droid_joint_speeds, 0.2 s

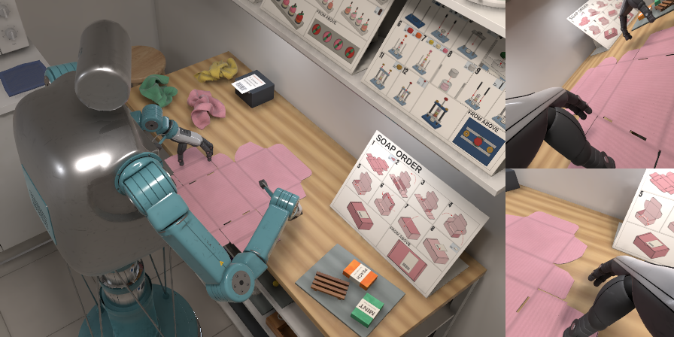R joints 20 39 -26 103 47 -69 42, 451 -220 857, -23 41 -88, 96 -6 -28, 86, tips 15 -4 125, 21 97 126, 4 97 125. L joints -4 23 -21 126 17 -65 7, 377 140 860, 8 -10 -99, -90 42 -11, 79, tips 15 1 125, 21 -93 125, 4 -92 125. Torso joints 362. Base. Camera -255 -1020 2170, 42 56 -72, 81 -58 2

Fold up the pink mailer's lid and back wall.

[-0.04, -0.13, 0.25, -0.34, 0.43, 0.20, 0.06, 0.16, -0.001, -0.004, -0.003, 0.000, -0.007, 0.001, 0.000, 0.000, 0.000, -0.48, 0.10, -0.20, 0.24, -0.09, 0.79, -0.27, 0.27, 0.003, -0.016, 0.001, 0.000, 0.006, -0.001, 0.000, 0.013, 0.000, 0.000, 0.000, 0.000, 0.00]
